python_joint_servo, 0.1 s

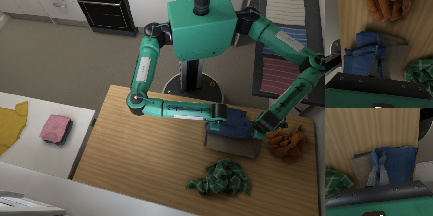R joints 88 20 -91 97 94 -87 7, 540 -6 917, -11 4 -99, -93 35 12, 8. L joints 87 36 -90 91 91 -94 -55, 616 186 918, -11 4 -99, 93 -35 -11, 7. Torso joints 591. Base. Camera 919 -234 1984, -44 -3 -90, 12 99 -9
right.servo_j([1.535, 0.357, -1.591, 1.692, 1.645, -1.523, 0.116])
right.gripper.move(0.008)
left.servo_j([1.524, 0.627, -1.563, 1.592, 1.590, -1.646, -0.968])
left.gripper.move(0.007)
torso.move(0.591)
base.move(0.000, 0.000, 0.000)

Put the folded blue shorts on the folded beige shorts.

right.servo_j([1.518, 0.360, -1.589, 1.658, 1.647, -1.516, 0.078])
right.gripper.move(0.004)
left.servo_j([1.515, 0.597, -1.570, 1.540, 1.585, -1.651, -0.989])
left.gripper.move(0.005)
